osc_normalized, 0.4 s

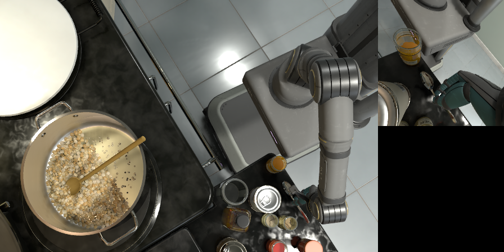R 218 306 35, 52 6 -85, -82 -23 -52, 0, tips 13 34 104, 18 45 105, 3 45 105. Camera 493 174 1209, -8 -17 -98, -90 44 0

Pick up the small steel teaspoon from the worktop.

[0.015, 0.044, 0.213, -0.010, -0.275, -0.321, 1.00, 0.000, 0.000, 0.000, 0.000, 0.000, 0.000, 0.000, 0.000, 0.000]
